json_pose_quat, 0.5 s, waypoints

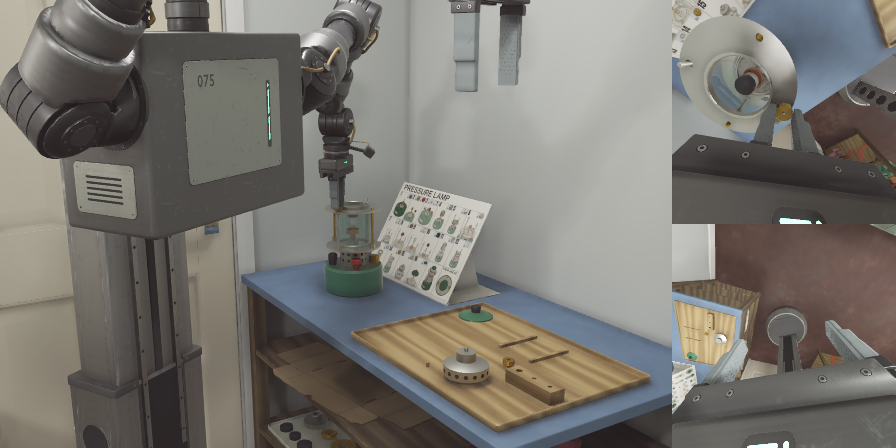R 555 -102 606, 0 0 -100, 0 -100 0, 110. L -152 739 248, 0 0 -100, 14 -99 0, 23. Base. Camera 832 -853 639, -51 83 -23, 85 52 -2
{"right": {"position": [0.555, -0.102, 0.606], "rotation": [0.001, -1.000, 0.001, 0.001], "gripper": 0.110}, "left": {"position": [-0.152, 0.739, 0.248], "rotation": [0.001, 0.998, 0.069, 0.001], "gripper": 0.023}, "base": [0.000, 0.000, 0.000]}

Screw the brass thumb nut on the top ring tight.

{"right": {"position": [0.555, -0.103, 0.606]}, "left": {"position": [-0.152, 0.739, 0.249], "rotation": [0.000, 0.839, 0.544, 0.002], "gripper": 0.038}}
